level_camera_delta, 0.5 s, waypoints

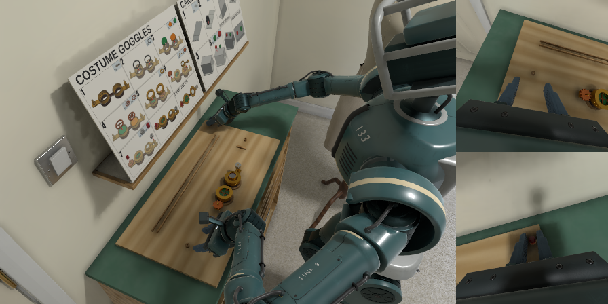R -78 881 1057, -64 70 31, 44 0 90, 20. L -74 810 446, -60 76 23, 36 0 93, 50. Base. Camera 911, 0 71 70, 100 0 0

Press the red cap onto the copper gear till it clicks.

R500500500500501500494 L500500500500500500500 B500500500
